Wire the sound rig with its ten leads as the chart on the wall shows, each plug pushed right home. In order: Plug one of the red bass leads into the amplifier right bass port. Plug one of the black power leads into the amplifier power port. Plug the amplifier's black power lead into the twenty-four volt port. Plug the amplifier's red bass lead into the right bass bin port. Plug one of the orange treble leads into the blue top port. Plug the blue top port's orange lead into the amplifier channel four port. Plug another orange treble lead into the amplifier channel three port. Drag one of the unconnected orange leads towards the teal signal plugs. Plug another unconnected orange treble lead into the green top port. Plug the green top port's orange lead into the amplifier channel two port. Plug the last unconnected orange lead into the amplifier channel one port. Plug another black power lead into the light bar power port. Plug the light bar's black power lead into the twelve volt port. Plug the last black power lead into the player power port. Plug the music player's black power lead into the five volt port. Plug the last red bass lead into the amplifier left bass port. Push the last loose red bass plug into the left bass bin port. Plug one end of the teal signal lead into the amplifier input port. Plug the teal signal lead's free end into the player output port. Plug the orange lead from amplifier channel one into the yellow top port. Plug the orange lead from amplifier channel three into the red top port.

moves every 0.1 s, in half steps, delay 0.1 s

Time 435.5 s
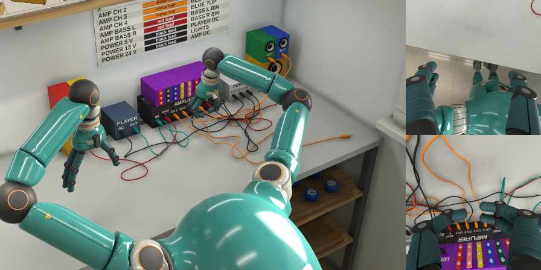C534 R507781699492598515411500454019t500481629i512518631m488518631e579744659 L432743567500600500572500569126t500575645i512426647m488426647e401718508

R593506504500538500500
R610508507500544500500
R620508507498548500500
R620508507498548500500
R618508507500548500500
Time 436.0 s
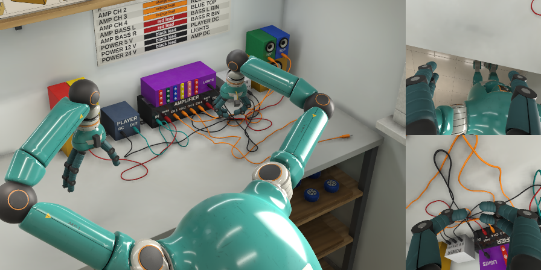C534 R535782701498598517400499492019t500481629i512518631m488518631e599744648 L432743567500600500572500569126t500575645i512426647m488426647e401718508

R618508505500548498500
R618508505498548498500
R620508507498548500500e545500453
R619508509500548500500e540502457
R619508509500548500500e532500460
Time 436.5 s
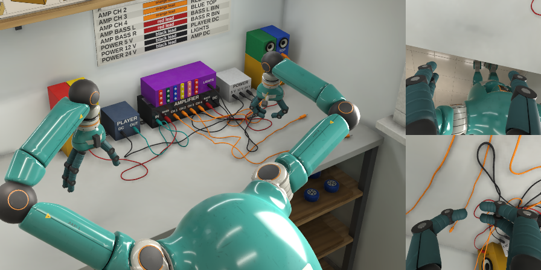C534 R568785703506599516407499537019t500481629i512518631m488518631e612743635 L432743567500600500572500569126t500575645i512426647m488426647e401718508

R618508507500546498500e527500463
R618508507500546498500
R619508509500548500500
R619508509500548500500
R618508507500548500500
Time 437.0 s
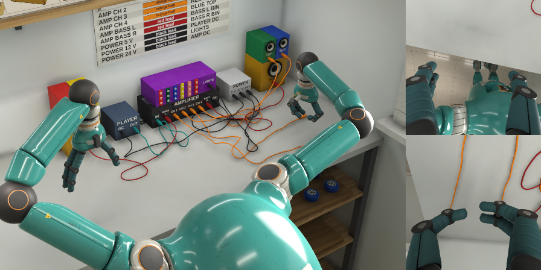C534 R601787705512599512432499574019t500481629i512518631m488518631e618742627 L432743567500600500572500569126t500575645i512426647m488426647e401718508

R616506507500546498500
R602506506500542498500
R581506507500534500500
R554504505502522500500
R531502503502512498500
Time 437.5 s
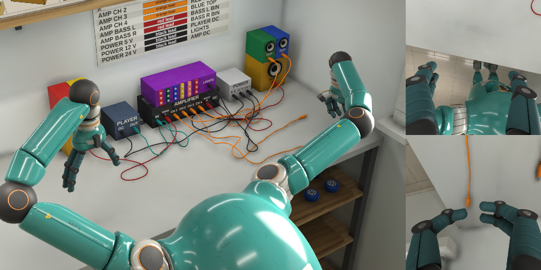C534 R627788706515599506463500593019t500481629i512518631m488518631e617742628 L432743567500600500572500569126t500575645i512426647m488426647e401718508

R515500501
hold
R500500500
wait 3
R498500500
hold
R498500500
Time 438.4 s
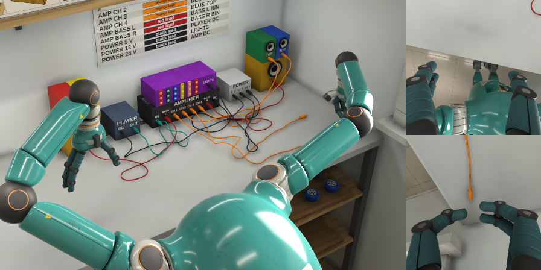C534 R631788707517598506468500595019t500481629i512518631m488518631e616742629 L432743567500600500572500569126t500575645i512426647m488426647e401718508

hold
hold
R501528496498504500500
R501556494498506500500
R502566491500508500500e512514489
R502562491500508500500
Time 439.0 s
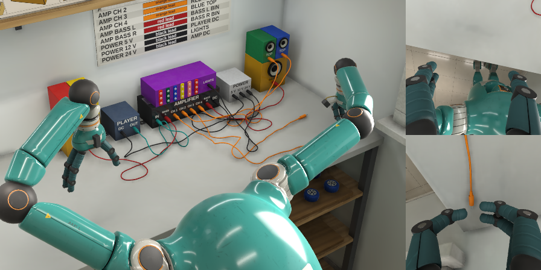C534 R631796706517598505471501596019t500481629i512518631m488518631e617742628 L432743567500600500572500569126t500575645i512426647m488426647e401718508

R499554496
R500542498
R500528500
R500516500
hold
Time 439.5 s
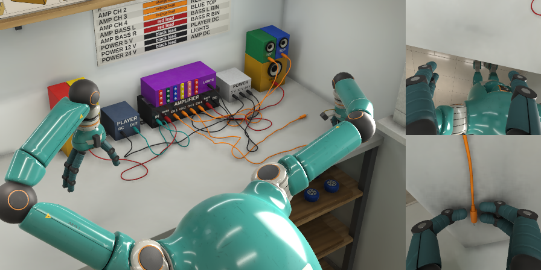C534 R632807705517598505473500596019t500481629i512517629m488518631e618745627 L432743567500600500572500569126t500575645i512426647m488426647e401718508

hold
Rt500504501i500498502m500496500
R500504500t500505501i500497502m500495500
R502502500m500495500
Rt500504500i500496501m500495500
R502502500500500500500t500503500i500496501m500495500
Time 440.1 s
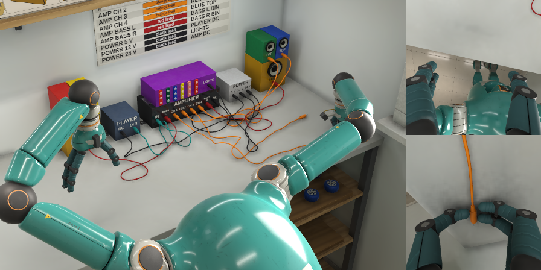C534 R631807705517599505473500596012t500486630i512516630m488514631e618745627 L432743567500600500572500569126t500575645i512426647m488426647e401718508

Rt500503500i500496501m500495500
Rt500498500i500496501m500500499
R502502498i500496501m500501499
Ri500496500
R502500498t500504498i500499500m500496499
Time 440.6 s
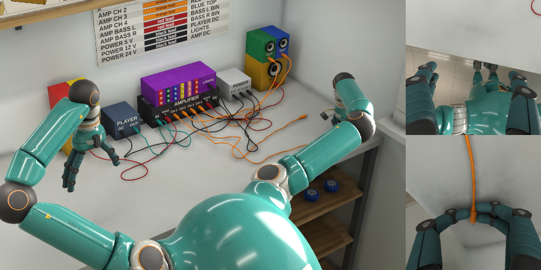C534 R632807705516599505473500596008t500486630i512510630m488512631e619745627 L432743567500600500572500569126t500575645i512426647m488426647e401718508

Rt500510495i500497498m500492497
Rt500514492i500494496m500488495
Rt500514492i500491495m500488494
R500496502t500512493m500489494
R500470500t500509494i500493497m500490495
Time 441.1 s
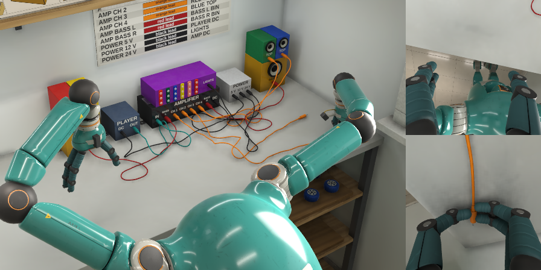C534 R632807705517599505473500596004t500489629i512509629m488510631e619745627 L432743567500600500572500569126t500575645i512426647m488426647e401718508

R496442499500498500500
R481420496500492500500
R456414495500486498500t500510494
R423436492500476498500i500493496
R397464490500468500500t500512493i500491496m500488494
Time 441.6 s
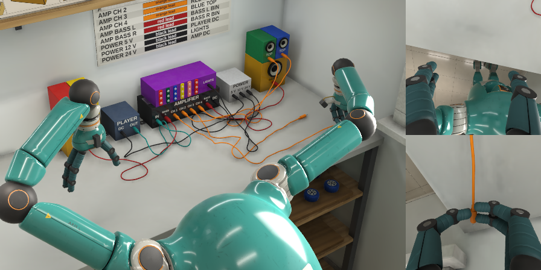C534 R627792704516598506468500595004t500489629i512509630m488510631e618742626 L432743567500600500572500569126t500575645i512426647m488426647e401718508

R389478487500466500500t500513491i500490494m500487493e500502502
R387482488498464500500t500514491
R385484488498464500500t500513492i500491495
R385484488498464500500t500511493i500492496m500489494
R387482488500464500500t500510494i500493497m500490495
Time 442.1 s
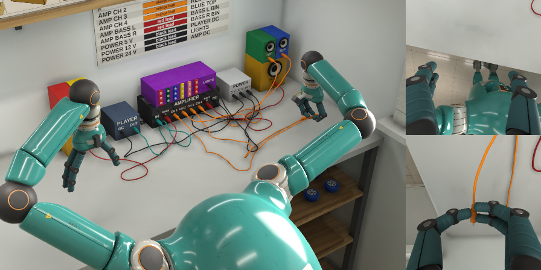C534 R597784701514598510440500580003t500489630i512509630m488510631e617741627 L432743567500600500572500569126t500575645i512426647m488426647e401718508

R387482488500464502500i500493496
R387484488500464502500
R387484488498464500500
R387484488498464500500
R387484490500464500500
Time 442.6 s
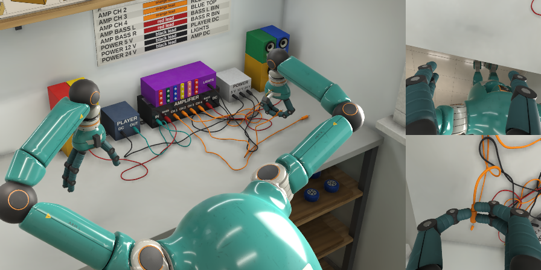C534 R563779698509598514415501552003t500489630i512509630m488510631e608742640 L432743567500600500572500569126t500575645i512426647m488426647e401718508

R387482490500464500500
R387482488500464500500
R387482490500464502500
R387482490500464502500e426500547
R387484490500464500500
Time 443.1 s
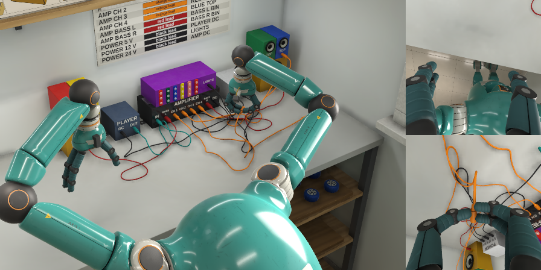C534 R534775695504598517403500523003t500489630i512509630m488510631e594744652 L432743567500600500572500569126t500575645i512426647m488426647e401718508

R387482490500464500500
R387484490500464500500
R389484489500466500500
R404484490500470502500
R423488492500476502500e440488507
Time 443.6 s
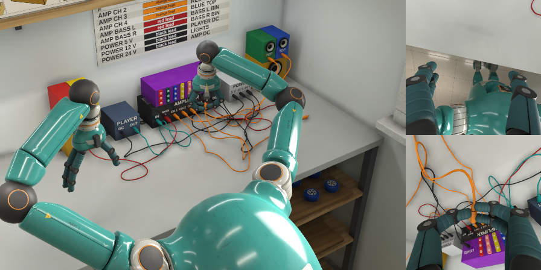C534 R501770692499599517401501487003t500489630i512509630m488510631e565744663 L432743567500600500572500569126t500575645i512426647m488426647e401718508

R448492495502484502500e461482500
R471494496502490500500e479482496
R487498499e491492498
R496500501500498502500
hold
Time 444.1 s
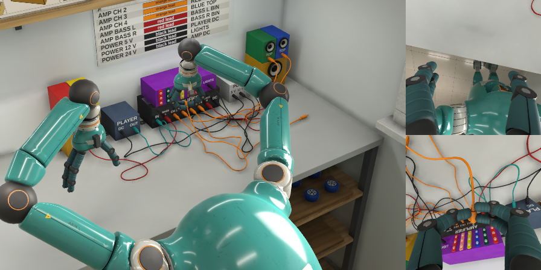C534 R490768690497598517403501476003t500489630i512509630m488510631e559741662 L432743567500600500572500569126t500575645i512426647m488426647e401718508

hold
hold
hold
B500500501
B501502509
